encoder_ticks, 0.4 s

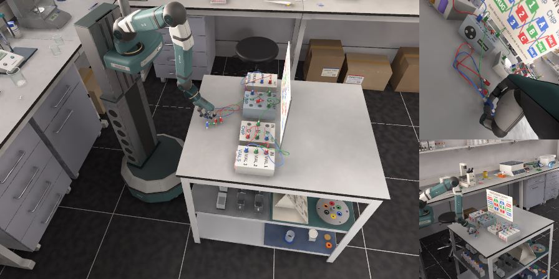R joints 6 60 126 -44 -14, 486 -34 31, 2 -14 -99, 100 9 1, 1, tips 17 34 106, 18 56 109, 6 45 63. Torso joints 822. Base. Camera 1007 -1030 1173, -30 58 -76, 91 41 -5
2111,2727,3485,1546,1894,1,17,34,106,18,56,109,6,45,63,822,0,0,2048

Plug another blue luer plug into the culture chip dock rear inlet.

2050,2790,3539,1431,1894,0,19,43,102,21,46,103,6,45,63,822,0,0,2048
